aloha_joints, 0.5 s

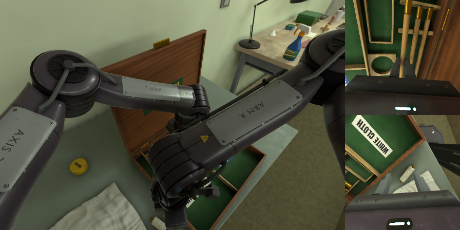R joints 107 8 -107 129 -68 4 112, 260 -2 101, -1 0 -100, -99 -13 1, 55. L joints 101 -5 -121 75 -68 8 124, 519 -18 56, 16 14 -98, 71 67 21, 11. Torso joints 758. Base. Head 0 46. Camera 137 -1 620, 69 0 -72, 0 -100 0
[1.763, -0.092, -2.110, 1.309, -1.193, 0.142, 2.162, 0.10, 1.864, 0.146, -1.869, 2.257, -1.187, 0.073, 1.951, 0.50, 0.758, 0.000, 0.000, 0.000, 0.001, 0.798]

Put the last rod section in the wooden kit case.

[1.750, -0.092, -2.118, 1.297, -1.184, 0.136, 2.155, 0.07, 1.864, 0.146, -1.869, 2.256, -1.187, 0.073, 1.951, 0.50, 0.758, 0.000, 0.000, 0.000, -0.001, 0.798]
